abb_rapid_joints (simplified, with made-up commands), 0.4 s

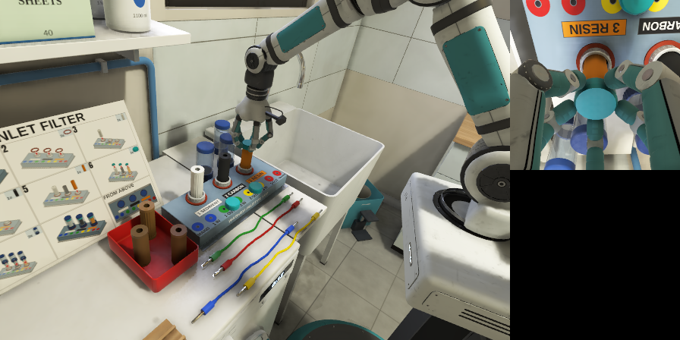R joints 19 35 95 0 49 -36, 600 -183 146, 1 0 -100, 96 29 1, 40, tips 0 -28 146, 27 -9 146, 17 24 146, -16 23 146, -26 -8 146. Torso joints 746. Base. Camera 350 576 599, 23 -79 -57, -92 -36 14
MoveAbsJ [18.8,34.9,95.4,0.1,49.3,-35.6], v10, fine, tool0;
g_MoveTo 40.5;
Set_thumb [0.0,-27.6,146.2];
Set_index [27.1,-9.3,146.4];
Set_middle [16.7,23.7,146.3];
Set_ring [-16.3,22.8,146.0];
Set_little [-25.9,-8.1,145.7];
Set_torso [746.1];
Set_base [0.0,0.0,0.0];

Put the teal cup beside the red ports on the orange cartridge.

MoveAbsJ [18.8,35.0,95.4,0.1,49.2,-35.6], v10, fine, tool0;
g_MoveTo 54.4;
Set_thumb [0.0,-34.6,146.2];
Set_index [33.1,-11.3,146.4];
Set_middle [20.7,28.7,146.3];
Set_ring [-20.4,28.4,146.1];
Set_little [-33.2,-11.2,146.6];
